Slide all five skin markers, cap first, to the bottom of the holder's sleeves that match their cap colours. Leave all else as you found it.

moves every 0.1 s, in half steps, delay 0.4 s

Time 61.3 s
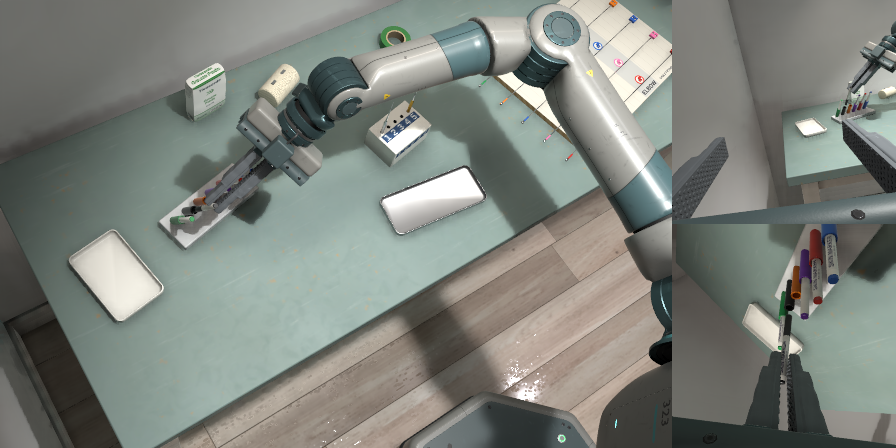C564 R491753375437568463577547457008e615704425 L503727239448509585586504552128e583788157

R501498497
R500498496
hold
hold
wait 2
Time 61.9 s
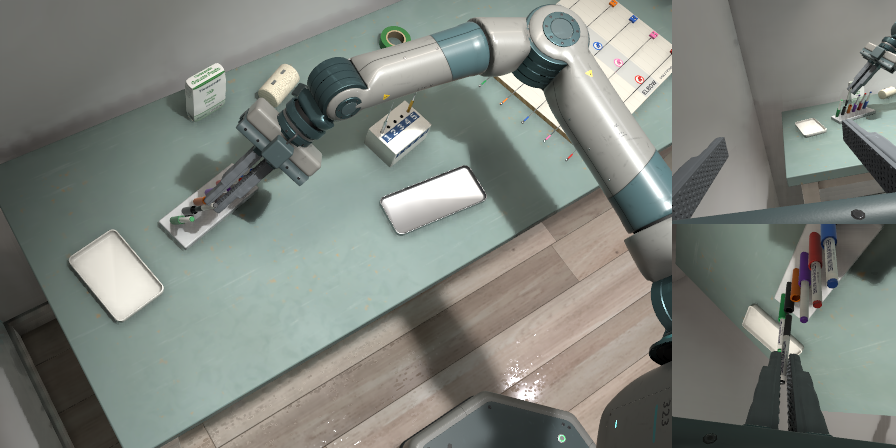C564 R491753375437568463577547457008e615704425 L503727239448509585586504552128e583788157

R502500499
R500504500503498501500
R498508501504498502500
R498510504
R498512504
R496512505
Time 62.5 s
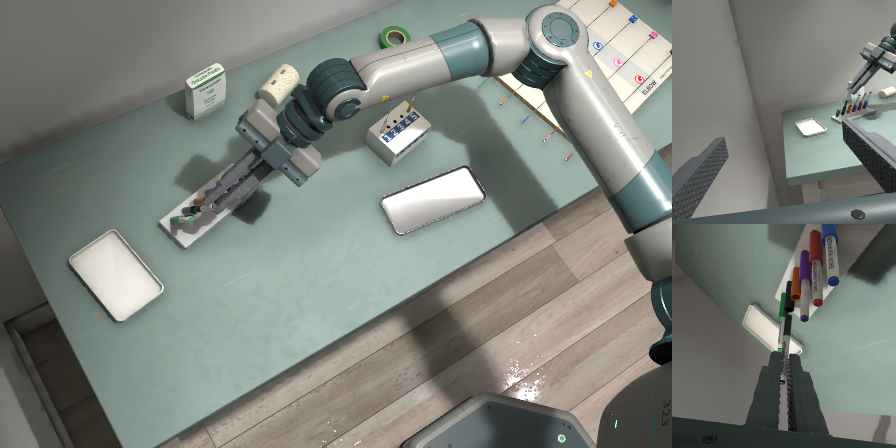C564 R491754375437568463577547457008e614704425 L503727239448509585586504552128e583788157

R496512505
R496512505
R496512505
R496512505
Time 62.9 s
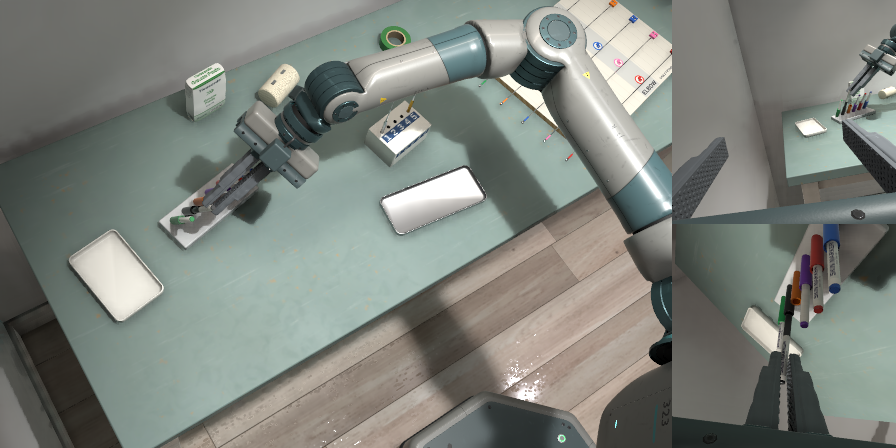C564 R490756375437569463577548458008e614705425 L503727239448509585586504552128e583788157

R496510505
R496510505
R496510505
R498512504
